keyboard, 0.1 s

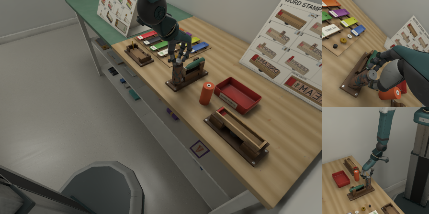R 62 374 531, 0 100 0, 83 0 56, 27, tips 7 25 124, 31 64 125, 10 70 125. Base. Camera 502, -1 78 63, 100 1 0

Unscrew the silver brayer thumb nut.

> z3 thumb 4 0 0 index -4 1 0 middle -3 -2 0
